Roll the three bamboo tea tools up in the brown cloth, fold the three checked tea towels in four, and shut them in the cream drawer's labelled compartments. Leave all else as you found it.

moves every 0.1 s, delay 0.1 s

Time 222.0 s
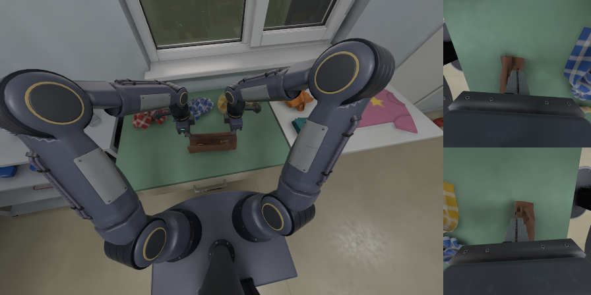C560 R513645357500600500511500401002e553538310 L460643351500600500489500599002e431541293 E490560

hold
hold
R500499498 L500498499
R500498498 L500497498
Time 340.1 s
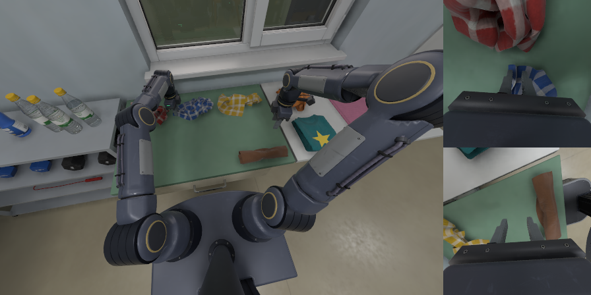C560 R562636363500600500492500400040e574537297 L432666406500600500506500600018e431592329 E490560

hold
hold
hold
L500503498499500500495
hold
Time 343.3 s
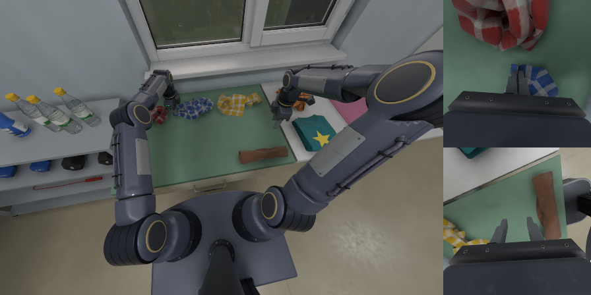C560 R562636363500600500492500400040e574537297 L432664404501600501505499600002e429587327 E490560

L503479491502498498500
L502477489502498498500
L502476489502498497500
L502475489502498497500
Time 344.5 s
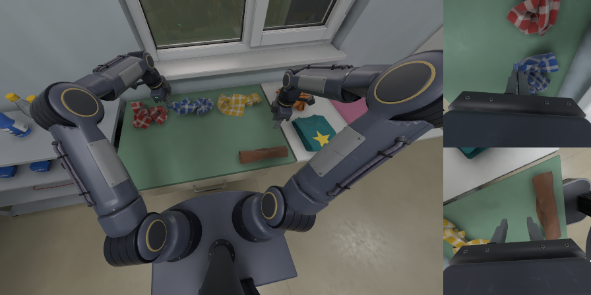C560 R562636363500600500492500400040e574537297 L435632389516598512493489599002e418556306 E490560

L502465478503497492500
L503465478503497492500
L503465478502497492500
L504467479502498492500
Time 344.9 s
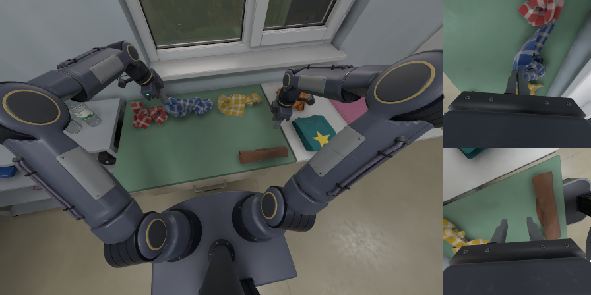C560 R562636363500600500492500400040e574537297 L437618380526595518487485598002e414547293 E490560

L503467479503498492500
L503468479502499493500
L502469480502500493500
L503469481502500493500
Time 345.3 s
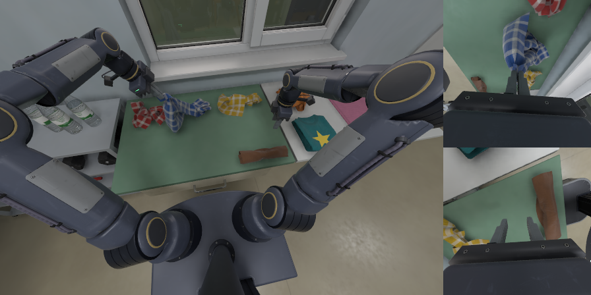C560 R562636363500600500492500400040e574537297 L438603371535591522483483597002e411541281 E490560

L502469480502500493500
L502468479502501492500
L502467479501502492500
L502466479501502492500
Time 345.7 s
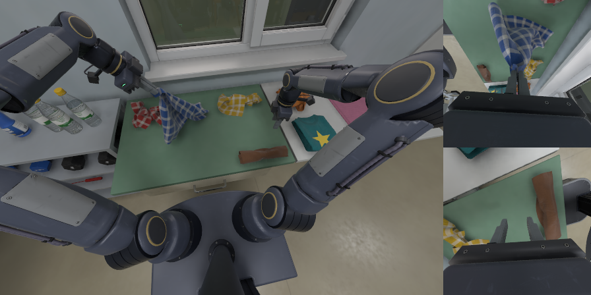C560 R562636363500600500492500400040e574537298 L439590363545586525481482597002e411537270 E490560

L501467479501501492500
L502467479502501492500
L502468479502502492500
L501471481501502493500
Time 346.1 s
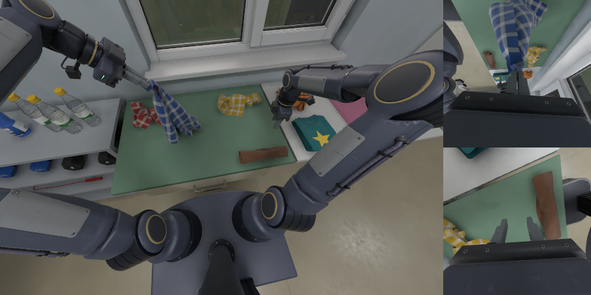C560 R562636363500600500492500400040e574537298 L440575354556579525481482597002e411534261 E490560

L500473483501502493500
L501476484501501494500
L501479486500501495500
L501484489500501496500
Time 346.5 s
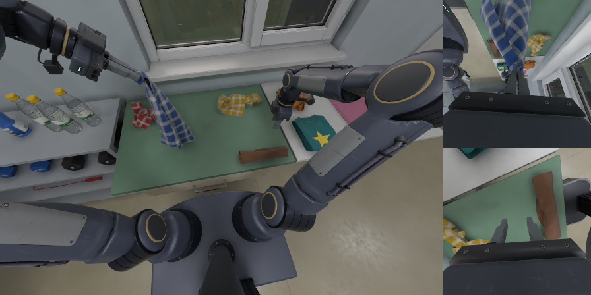C560 R562636364500600500492500400040e574537298 L441564347564573525482482597002e413533255 E490560

L500489492501501497500
L500494496
L500498498500500499500
hold
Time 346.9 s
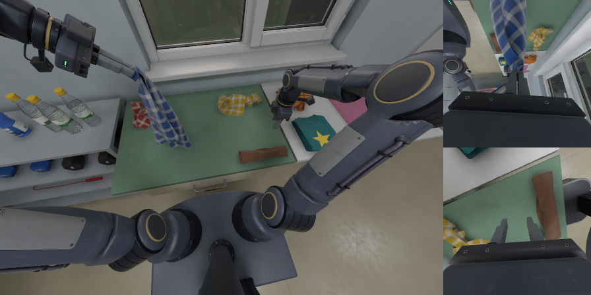C560 R562636364500600500492500400040e574537298 L441559344567570525482482597002e413532253 E490560

hold
L500499499
hold
hold
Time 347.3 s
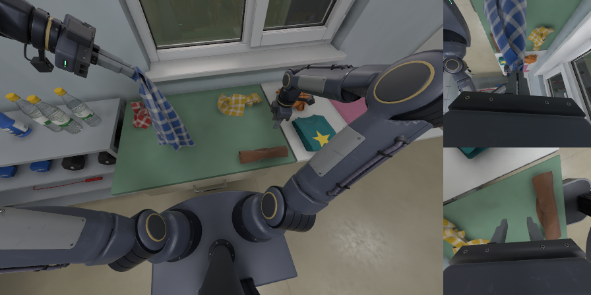C560 R562636364500600500492500400040e574537298 L441559344568570525482483597002e413533253 E490560

hold
hold
hold
hold
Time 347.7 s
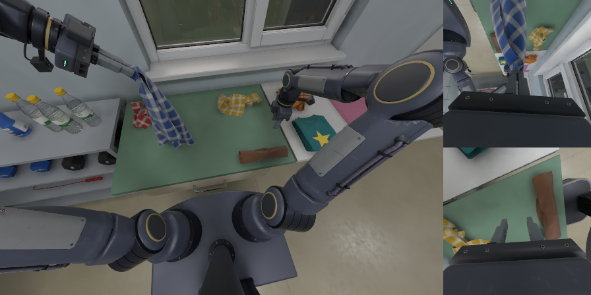C560 R562636364500600500492500400040e574537298 L441559344568570525482483597002e413533253 E490560

hold
hold
hold
hold
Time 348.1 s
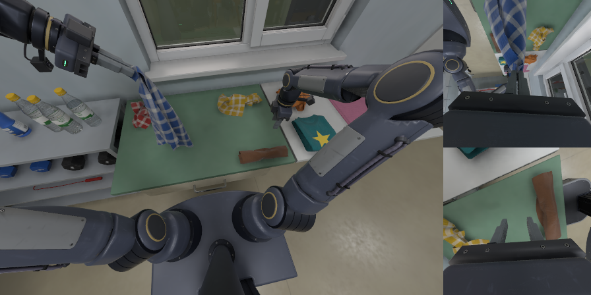C560 R562636364500600500492500400040e574537298 L441559344568570525482483597002e413533253 E490560

hold
hold
hold
hold
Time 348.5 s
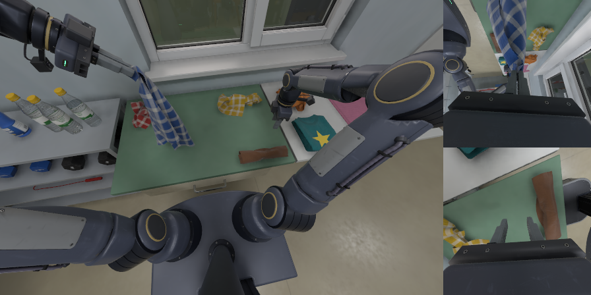C560 R562636364500600500492500400040e574537298 L441559344568570525482483597002e413533253 E490560

hold
hold
hold
hold
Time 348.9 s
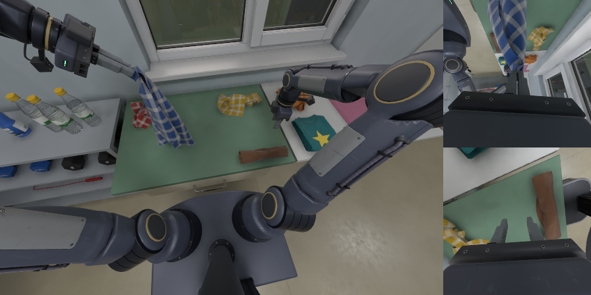C560 R562636364500600500492500400040e574537298 L441559344568570525482483597002e413533253 E490560

hold
hold
hold
hold
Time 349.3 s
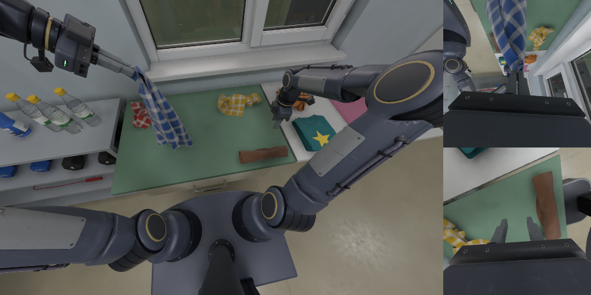C560 R562636364500600500492500400040e574537298 L441559344568570525482483597002e413533253 E490560

hold
hold
hold
hold
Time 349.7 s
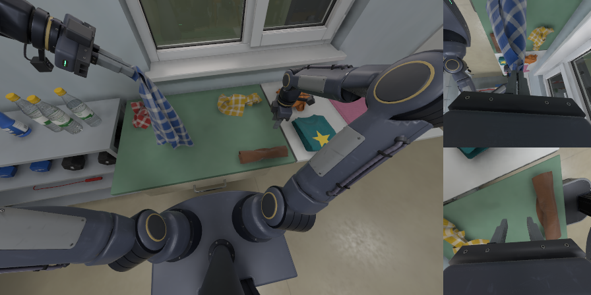C560 R562636364500600500492500400040e574537298 L441559344568570525482483597002e413533253 E490560

hold
hold
hold
hold
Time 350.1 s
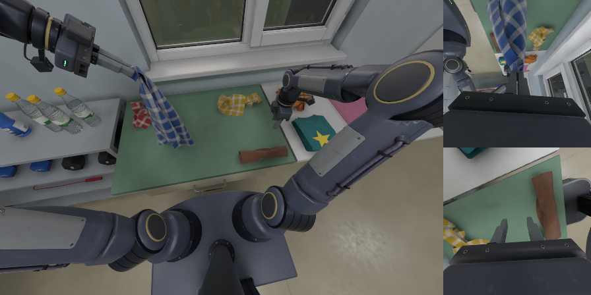C560 R562636364500600500492500400040e574537298 L441559344568570525482483597002e413533253 E490560

hold
R494500497500503500500 L499502500
R488500496500506500500 L499504501
R483499495500508500500 L498506502
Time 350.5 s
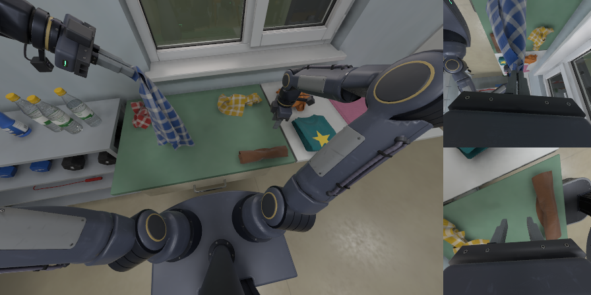C560 R561637363500600500490500400040e574537298 L441559344568570525482483597002e413533253 E490560

R480499494500510500500 L497507503
R476500492500512500500 L497509505
R473501491500514500500 L497510505
R470501491501515500500 L496511505
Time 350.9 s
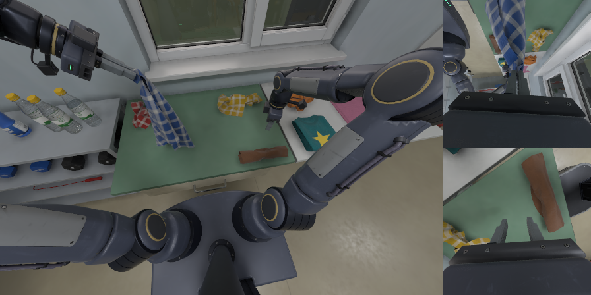C560 R552637361500600500476500403040e572536298 L440563346568570524482483597002e412533255 E490560

R467500490500516500504 L496511506
R465500489500518500500 L495513509
R463501489500519500500 L494514510
R462501489500519500500 L493515511
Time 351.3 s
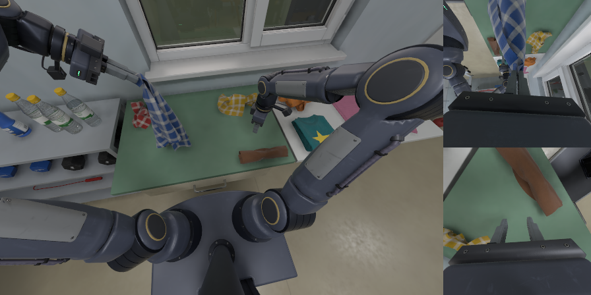C560 R538637357500600500453500412042e568535298 L438568349568570524482483597002e411534258 E490560

R462501488500519500500 L493516513
R463501488500519501500 L493517513
R462501488500520501500 L493517512
R462500489500520500500 L493517512
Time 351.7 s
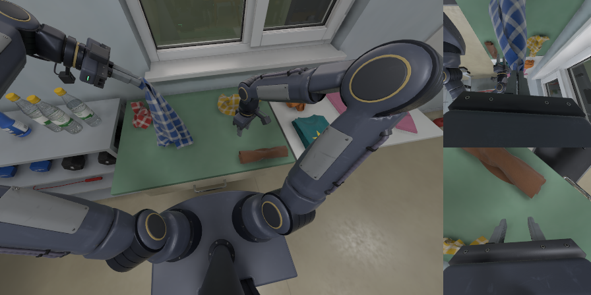C560 R522638352500600500430500428044e561534301 L435575355568570524483483597002e409536263 E490560

R464500489500518500506 L494516512
R465501490500518501500 L494517513
R467501490500517501500 L494519514
R469500491500516500500 L493519514
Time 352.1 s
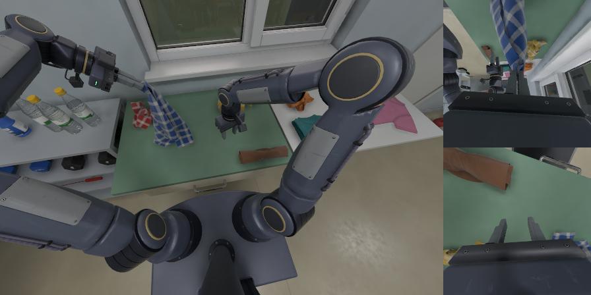C560 R506638347500600500413500451044e553534304 L432583361568569524483483597002e406539269 E490560

R472500491500514500500 L494518513
R475500492500513500500 L494518512
R479500493500511501500 L495516511
R484500495500509501500 L496512509
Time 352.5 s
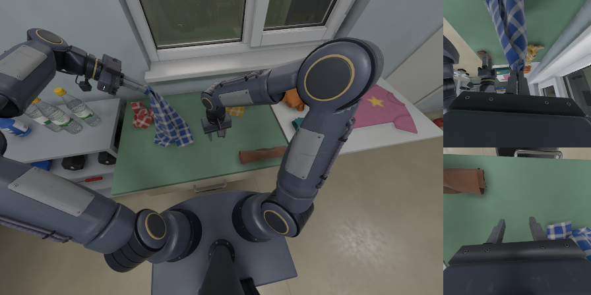C560 R493639344501600500404501471050e544535305 L429592367568569524483483597002e403543276 E490560

R488500496500507500500 L498509507
R492500497500504500500 L499506504
R497500498 L500502501
hold
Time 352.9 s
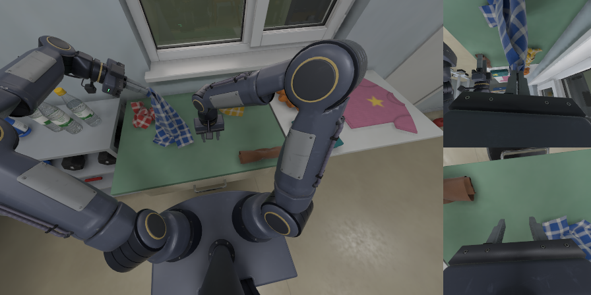C560 R487639342500600500402500481050e540535305 L427596370568569524483483597002e402546279 E490560

hold
R501499499
hold
R502499499
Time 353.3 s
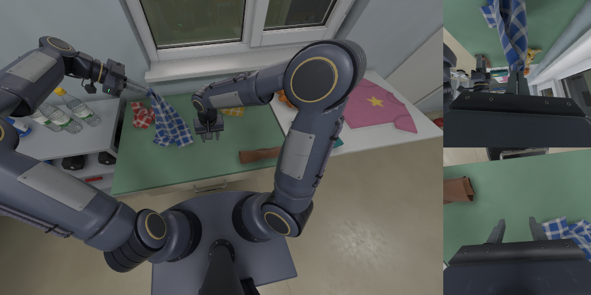C560 R487639342500600500402500481050e540535305 L427597370568569525482483597002e402546279 E490560

hold
hold
hold
hold
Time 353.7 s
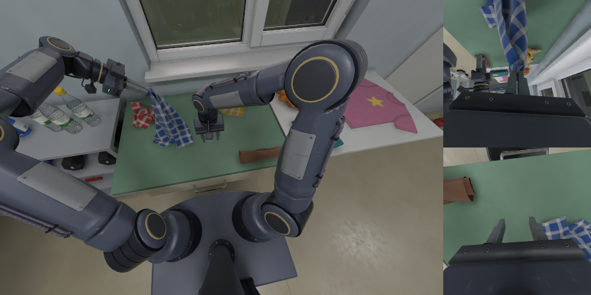C560 R487639342500600500402500481050e540535305 L427597370568569525482483597002e402546279 E490560

hold
hold
hold
hold
hold
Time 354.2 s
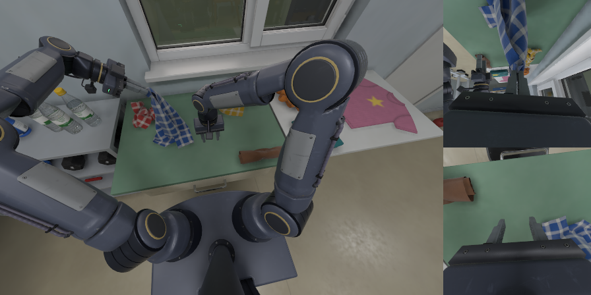C560 R487639342500600500402500481050e540535305 L427597370568569525482483597002e402546279 E490560

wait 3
R494502501501499500500
R487506503501497500496
R480510505500494500500
R475512506500492500492
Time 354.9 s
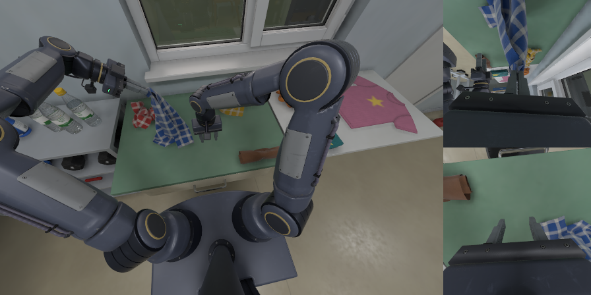C560 R484640343500600500402500479050e537536307 L427597370568570525482483597002e402546279 E490560

R470514508500491499493
R467515508501490499500
R467516508501491500500
R468516508500491500500
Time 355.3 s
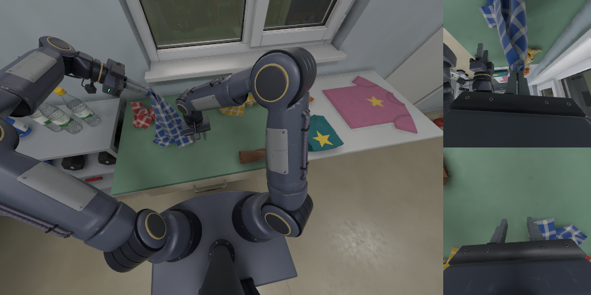C560 R472646346502600500406502466040e526543313 L427597370568570525482483597002e402546279 E490560

R470517508500491500500 L501499499
R473517507501493500500
R478516505501495500500
R483514504500497501500
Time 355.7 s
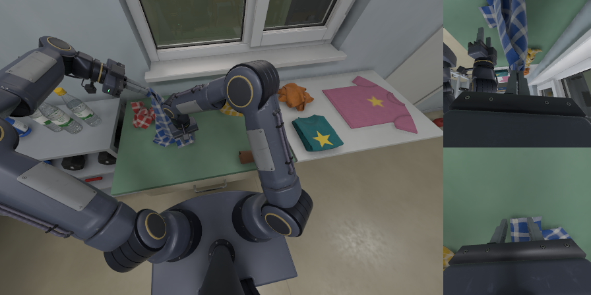C560 R458654349502600501411502455040e514552318 L427597370568569525482483597002e402546279 E490560

R487514503500498501500
R491514502
R494513501
R496511500
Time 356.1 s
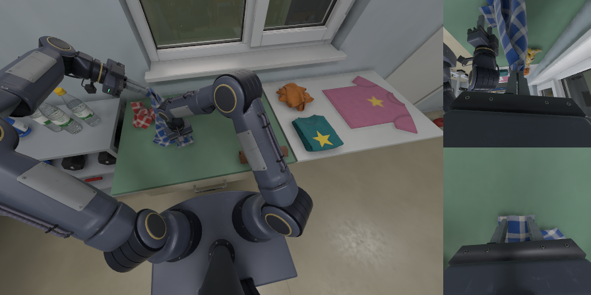C560 R452661351502600501412502452040e508558321 L427597370568569525482483597002e402546279 E490560

R498509500
R499506500
R500505499
R501504499
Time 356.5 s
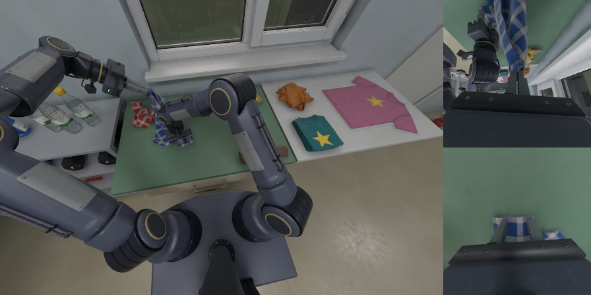C560 R450665351502600501412502452040e506561322 L427597370568569525482483597002e402546279 E490560

hold
R501502499
hold
hold
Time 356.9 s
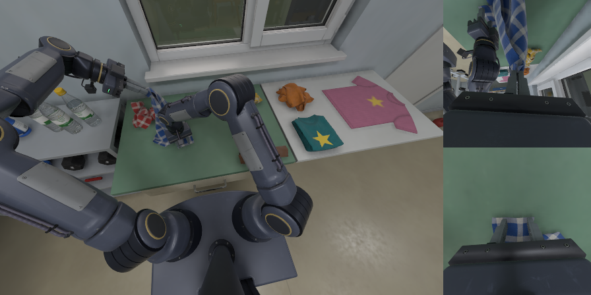C560 R450666351502600501412502452040e506561322 L427597370568569525482483597002e402546279 E490560

R501503499
hold
hold
hold
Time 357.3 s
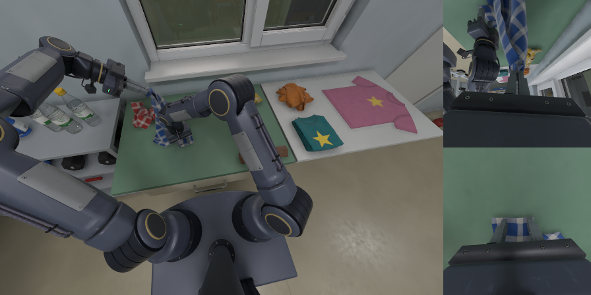C560 R450666352502600501412502452040e505561322 L427597370568569525482483597002e402546279 E490560

hold
R502502500500500500497
R503502500500500500492
R504502500
R504502501
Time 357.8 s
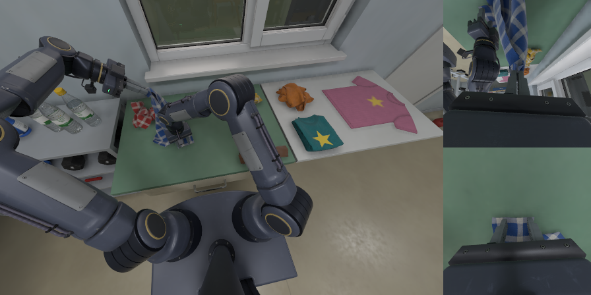C560 R450666352502600501412502452040e506561322 L427597370568569525482483597002e402546279 E490560

R504502501500500500492
R504502500500500500492
R504502500
R504502500500500500497
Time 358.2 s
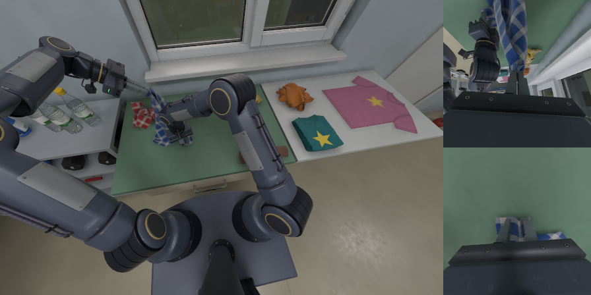C560 R451666352502600501412502452025e506561322 L427597370568569525482483597002e402546279 E490560

R505502500
R505502501500500499495
hold
R504502500499500500496
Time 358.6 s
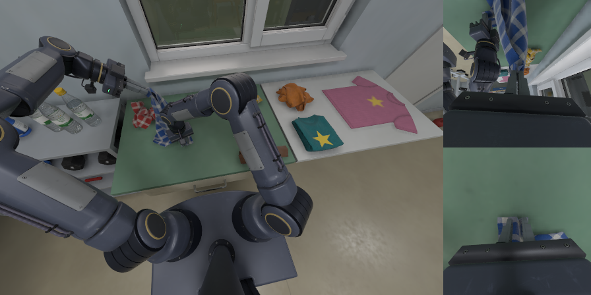C560 R452666353502600502412502452018e507560322 L427597370568569525482483597002e402546279 E490560

R504502501
R504502501500500500496
R504502500
R504502500500500500497
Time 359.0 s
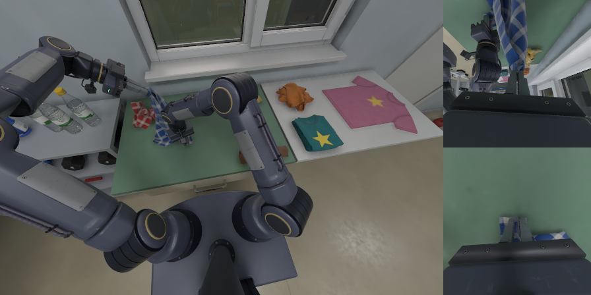C560 R452666353502600501412502452011e507560323 L427597370568569525482483597002e402546279 E490560

R505502500
R505502501500500499497
hold
R504502500500500500497
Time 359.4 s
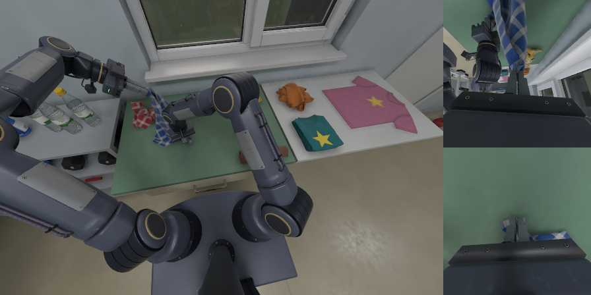C560 R453666353502600501412502452004e508560323 L427597370568569525482483597002e402546279 E490560

hold
hold
hold
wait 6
R504497499499499500500 L501498498
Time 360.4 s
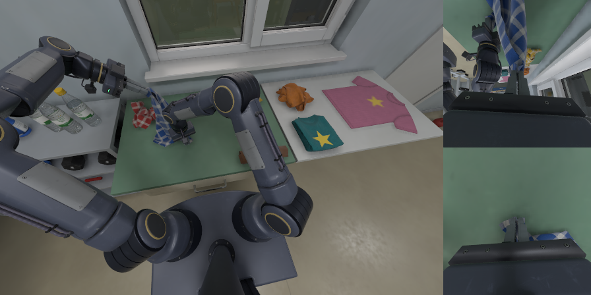C560 R454666354501600502412502452003e508560323 L427597370568569525482483597002e402546279 E490560

R507491499499498500500 L500497497
R508484499499496500500 L500496496
R509480499500494500500 L500495495
R510477499500494501500 L500494494
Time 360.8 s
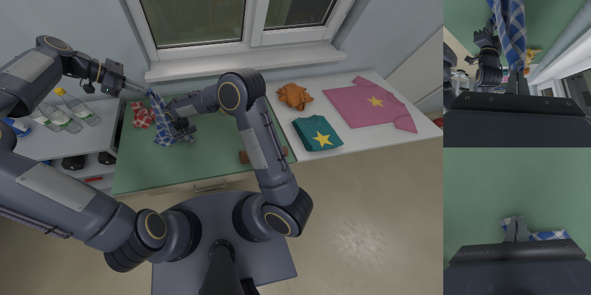C560 R456661353501600500415501448003e511558323 L427596369568569525482483597002e402545278 E490560

R512475498499493501500 L500494493
R514472498500491501500 L500494492500499501500
R516470498501489502500 L499494490500498502500
R520466497501487502500 L498492487499498504500
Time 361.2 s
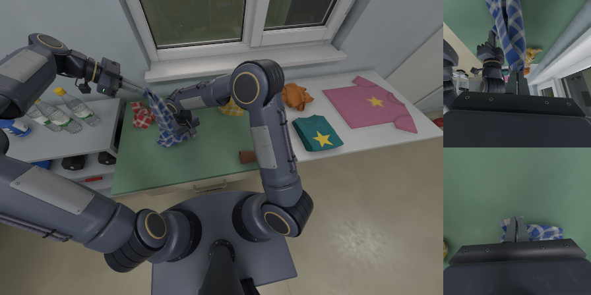C560 R461650353499600501422500438003e519551320 L426593366567570525482483597002e403544275 E490560

R523463496502485503500 L497492485498497506500
R525462496503484503500 L497492483498497507500
R527460496503482503500 L497492481498496507500
R525461496503482502500 L497492482498496508500
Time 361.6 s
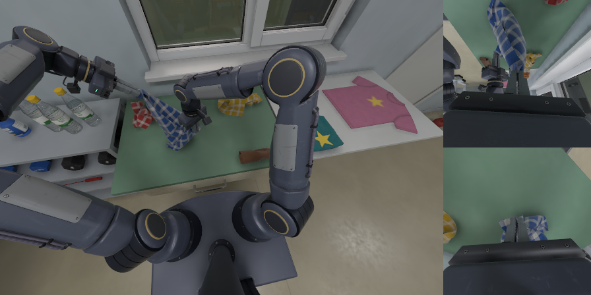C560 R471634352494600504438499422003e533542315 L424590360559576526479483596002e406539269 E490560

R524463496504483502500 L497493483498496508500
R522466497504484502500 L497494484498496507500
R520467497504485501500 L497495484498496507500
R518468497504486501500 L498495484499496507500
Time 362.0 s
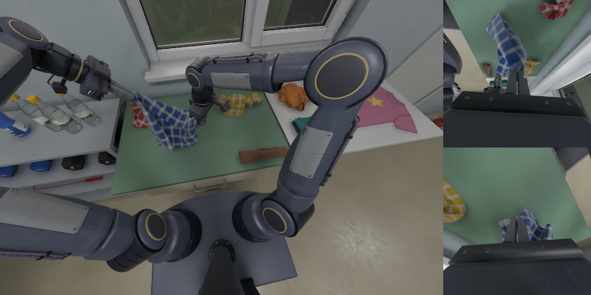C560 R481618351490599508459503409003e548536307 L423588353549583527475484595002e410535261 E490560

R517468497505485501500 L498495483499496508500
R517468498506485500500 L498495482499495508500
R517468498506485500500 L498496483499495508500
R517468498506485500500 L498496483499495508500
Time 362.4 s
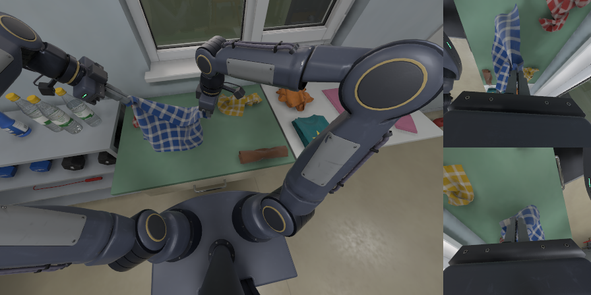C560 R488605350487598513481510402003e557533299 L421586346537588528470482594002e414533253 E490560

R516470498506486499500 L498496484498495508500
R514472498506487499500 L498497484498495507500
R513474498506488500500 L498497485499496507500
R512477498505490500500 L499497487500496506500
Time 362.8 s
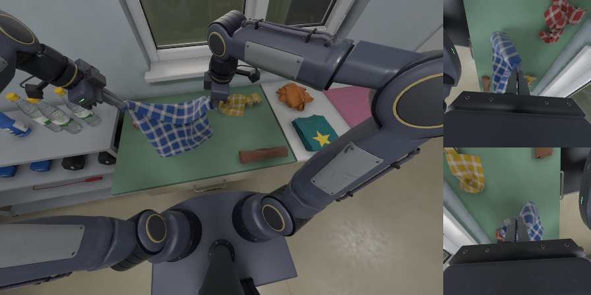C560 R494592350484597518501519402003e564531290 L420585339525593529465481592002e417531246 E490560

R510481498504491499500 L500497489499496505500
R507486499504493499500 L499498492499497504500
R505490499503495500500 L499499494499499503500
R503494499 L500499496
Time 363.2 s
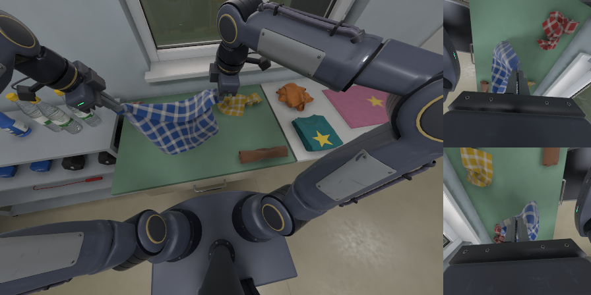C560 R498585349482596522513525404003e567531285 L420584335517594529463479590002e419531241 E490560

hold
hold
hold
L500499499501499500500
